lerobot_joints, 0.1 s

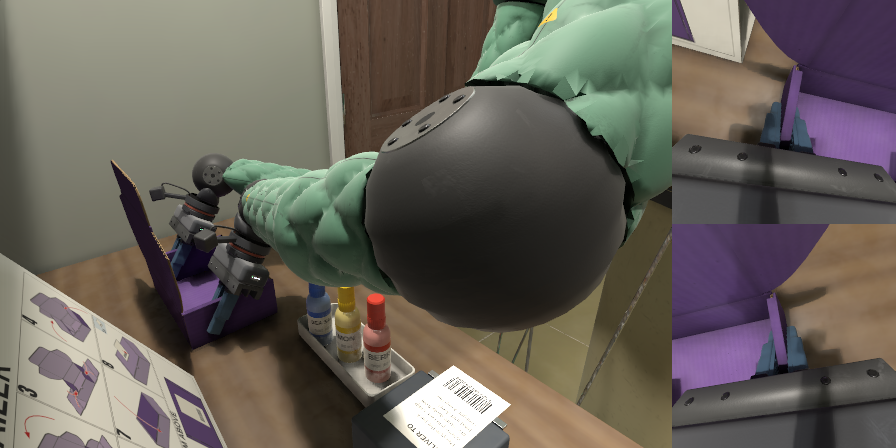R joints 16 -3 4 90 13 -74 150, 857 -187 32, 53 25 -81, 44 -90 1, 10. L joints 63 22 -100 95 27 -85 -68, 756 13 30, 52 26 -82, 44 -90 0, 10. Torso joints 880. Base. Camera 626 597 451, -12 -90 -42, -98 17 -6
{"right_j1.pos": 15.8, "right_j2.pos": -3.4, "right_j3.pos": 3.6, "right_j4.pos": 90.4, "right_j5.pos": 13.1, "right_j6.pos": -73.9, "right_j7.pos": 150.2, "right_grip.pos": 9, "left_j1.pos": 62.6, "left_j2.pos": 22.4, "left_j3.pos": -100.5, "left_j4.pos": 94.7, "left_j5.pos": 27.4, "left_j6.pos": -84.5, "left_j7.pos": -67.8, "left_grip.pos": 9, "t1.pos": 880.4, "forward.pos": 0.0, "left.pos": 0.0, "turn_left.pos": 0.0}

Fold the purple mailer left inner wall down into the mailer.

{"right_j1.pos": 14.4, "right_j2.pos": -3.6, "right_j3.pos": 4.3, "right_j4.pos": 90.1, "right_j5.pos": 15.7, "right_j6.pos": -69.6, "right_j7.pos": 148.4, "right_grip.pos": 7, "left_j1.pos": 61.9, "left_j2.pos": 21.2, "left_j3.pos": -102.9, "left_j4.pos": 93.6, "left_j5.pos": 21.6, "left_j6.pos": -85.9, "left_j7.pos": -65.0, "left_grip.pos": 7, "t1.pos": 877.4, "forward.pos": 0.2, "left.pos": 0.0, "turn_left.pos": 0.0}
